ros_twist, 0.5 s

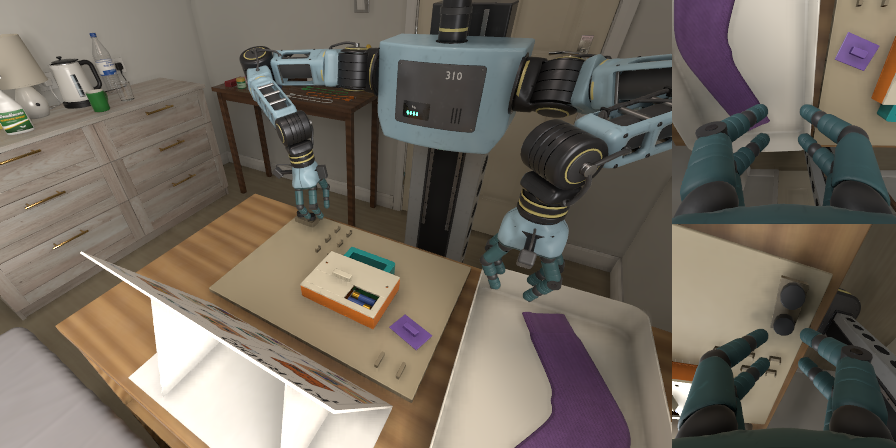R 315 -219 63, -5 17 -98, -97 -26 0, 32, tips 18 -24 131, 19 25 131, -19 25 131, -19 -25 131. L 441 263 155, -3 0 -100, 0 -100 0, 32, tips 19 24 131, 19 -24 131, -19 -24 131, -19 24 131. Base. Camera 914 242 563, -67 -45 -59, -53 85 -4

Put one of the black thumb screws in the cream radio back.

right_twist: {linear: {x: 0.001, y: -0.001, z: -0.020}, angular: {x: 0.00, y: 0.00, z: 0.00}}
right_gripper: {position: 0.032}
right_thumb: {thumb_x: 0.000, thumb_y: 0.000, thumb_z: 0.000}
right_index: {index_x: 0.000, index_y: 0.000, index_z: 0.000}
right_middle: {middle_x: 0.000, middle_y: 0.000, middle_z: 0.000}
right_ring: {ring_x: 0.000, ring_y: 0.000, ring_z: 0.000}
left_twist: {linear: {x: 0.000, y: 0.000, z: 0.000}, angular: {x: 0.00, y: 0.00, z: 0.00}}
left_gripper: {position: 0.033}
left_thumb: {thumb_x: 0.000, thumb_y: 0.000, thumb_z: 0.000}
left_index: {index_x: 0.000, index_y: 0.000, index_z: 0.000}
left_middle: {middle_x: 0.000, middle_y: 0.000, middle_z: 0.000}
left_ring: {ring_x: 0.000, ring_y: 0.000, ring_z: 0.000}
cmd_vel: {linear: {x: 0.000, y: 0.000}, angular: {z: 0.000}}
